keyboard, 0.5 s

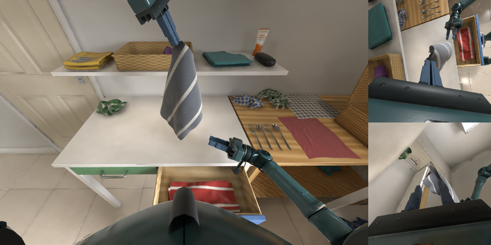R 119 439 355, -93 -15 33, -23 -46 -86, 39. L -28 77 416, 41 88 23, -35 38 -86, 2. Base. Head 0 43. Camera 1405, 0 68 73, 100 0 0

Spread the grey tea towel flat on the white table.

R> a25 f5 s7 k4 e4 j7 z3 L> d6 r11 w4 q5 x2
